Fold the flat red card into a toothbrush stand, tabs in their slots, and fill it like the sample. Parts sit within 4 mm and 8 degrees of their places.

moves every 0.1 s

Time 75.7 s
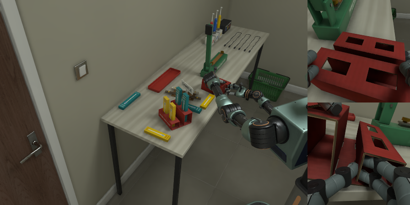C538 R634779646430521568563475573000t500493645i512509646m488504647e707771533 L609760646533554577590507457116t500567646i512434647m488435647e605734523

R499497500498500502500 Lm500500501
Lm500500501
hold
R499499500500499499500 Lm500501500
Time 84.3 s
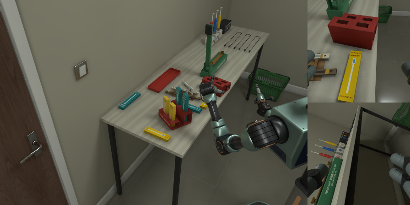C538 R693786645519511598533593483088t500447646i512552647m488552647e714780514 L594746596533554578590507457122t500570645i512431647m488431647e599766496

R528507503490512534500
R528507504489511535500
R528507505488510535500
R527507504486508533500
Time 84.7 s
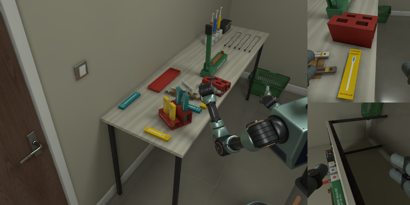C538 R705790647521537590480592466088t500447646i512552647m488552647e722779520 L594746596533554577590507457122t500570645i512431647m488431647e598766495

R526506502484506533500
R526504501481505532500
R525502499479504530500
R525501496478504528500
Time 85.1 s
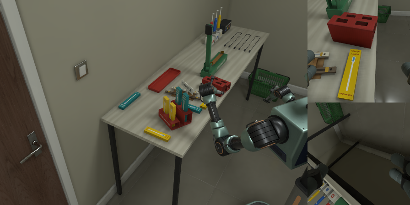C538 R716793647504567574441562448088t500447646i512552647m488552647e741773530 L594746596533554577590507457122t500570645i512431647m488431647e598766495

R526499493476505528500
R523497491478505525500
R519495490481505521500
R516494490482505519500
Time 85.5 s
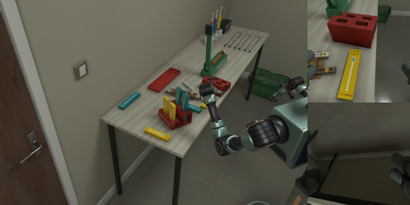C538 R725792643483584552422521441088t500447646i512552647m488552647e760761538 L594746596533554577590507457122t500570645i512431647m488431647e598766495

R515493490483506518500
R510495492488504513500
R504497496495502506500
hold
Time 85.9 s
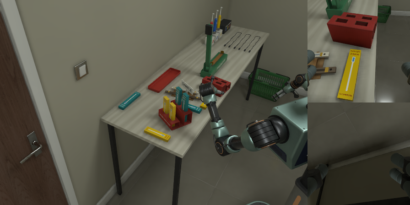C538 R729791640472587541418500443088t500447646i512552647m488552647e766754541 L594746596533554577590507457122t500570645i512431647m488431647e598766495

R499498499500500500500
hold
hold
R499499498
R499498497
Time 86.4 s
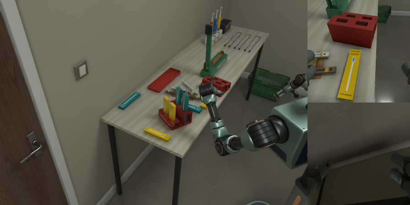C538 R729791640472587541418500443088t500447646i512552647m488552647e766754541 L594746596533554577590507457122t500570645i512431647m488431647e598766495

R500498497
hold
hold
hold
R499496499 L499497499
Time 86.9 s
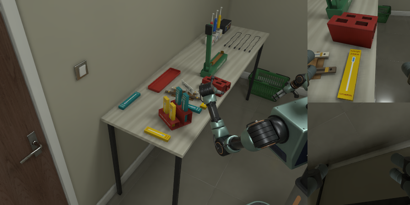C538 R729791640472587541418500443088t500447646i512552647m488552647e767754541 L594746596533554577590507457122t500570645i512431647m488431647e598766495

R499491499e498494501 L499492499e500492501
R500485499e498486501 L499486498e500485501
R500479499e498480501 L500479498e500479500
R500476498e499479501 L500476498e500477502
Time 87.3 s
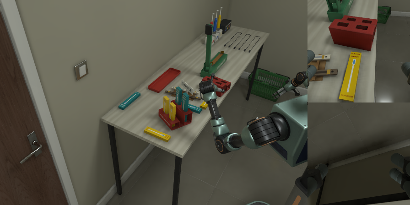C538 R729786640472587541418500443088t500447646i512552647m488552647e767749541 L594741596533554577590507457122t500570645i512431647m488431647e598761495

R499471498e499477502 L500472499e499475504
R500473499e499478502 L499473499e499476503
R500476499e498479502 L499476499500500500500e499477502
R500479499e498480501 L499479498e500479500
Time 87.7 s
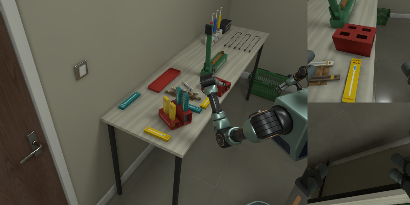C538 R729775640472587541418500443088t500447646i512552647m488552647e767739541 L594730596533554577590507457122t500570645i512431647m488431647e598751496

R499479498e498480501 L500480498e500479500
R499478498e498480501 L500479498e500479500
R499477498e498479501 L500478499e500478501
R500478499e498479501 L499478499e500478501
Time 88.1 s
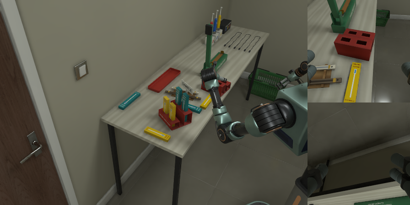C538 R729766640472587541418500443088t500447646i512552647m488552647e767730541 L594721596533554577590507457122t500570645i512431647m488431647e598742496

R500478499e498480501 L499478498e499478501
R500478499e498480501 L499478498e499479501
R499477498e498480501 L500478498e500479501
R499479498e498480501 L500480499e500479500
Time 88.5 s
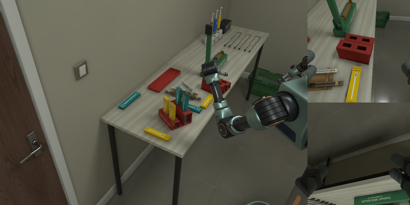C538 R729757640472587541418500443088t500447646i512552647m488552647e767721541 L594712596533554577590507457122t500570645i512431647m488431647e598733496

R500480498e498480501 L499480499e500479500
R500483499e497481500 L499483498e500480499
R500487499e497486500 L499488498e501485498
hold
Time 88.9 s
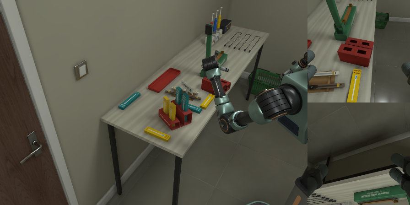C538 R729750640472587541418500443088t500447646i512552647m488552647e767713541 L594705596533554577590507457122t500570645i512431647m488431647e598725495

hold
hold
hold
hold
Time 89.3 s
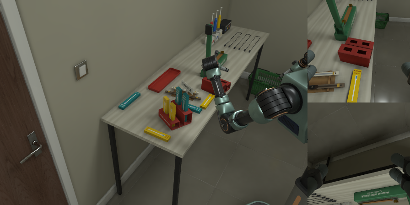C538 R729750640472587541418500443088t500447646i512552647m488552647e767713541 L594705596533554577590507457122t500570645i512431647m488431647e598725495

L500498498
R499498498 B503506503
B508515509
B515527516
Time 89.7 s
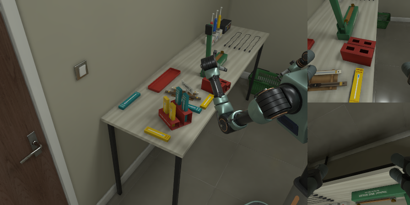C538 R723750641471587540419500442088t500447646i512552647m488552647e763713542 L589705595531554578591508458122t500570645i512431647m488431647e595725494

B520537522
B524545526
B527552530
B529556533
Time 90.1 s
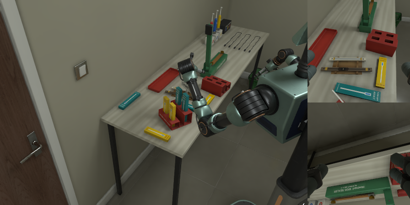C538 R683750646468587538424500435088t500447646i512552647m488552647e735714550 L553706589525554580594507466122t500570645i512431647m488431647e571725489

B530559535
B529559535
B528556533
B526551530
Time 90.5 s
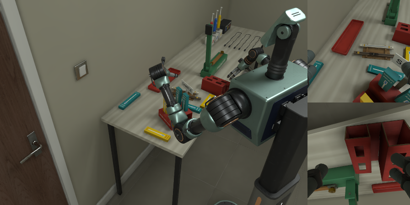C538 R636750647465587534431500428088t500447646i512552647m488552647e698713556 L513706577517554582597507475122t500570645i512431647m488431647e541725480

B523543526
B519535522
B514526516
B508515509
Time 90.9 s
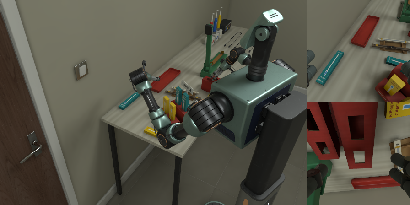C538 R611750645463587533435501424088t500447646i512552647m488552647e674713559 L492705569513554583598507481122t500570645i512431647m488431647e522725472

hold
hold
hold
hold
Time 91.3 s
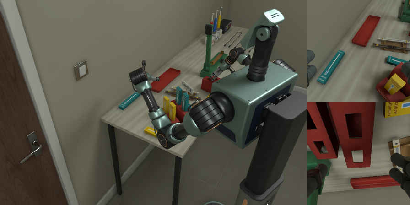C538 R610750645462587532435500424088t500447646i512552647m488552647e672713559 L491705568512554583598507481122t500570645i512431647m488431647e521725472

hold
hold
hold
hold
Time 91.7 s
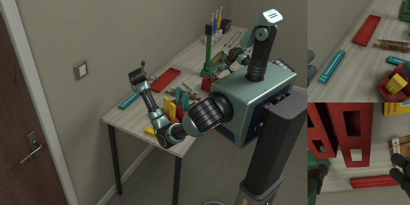C538 R609750645463587532435500424088t500447646i512552647m488552647e672713559 L490705568512554583598507481122t500570645i512431647m488431647e521725472

hold
hold
R500497502501499501500
R499498504502498502500
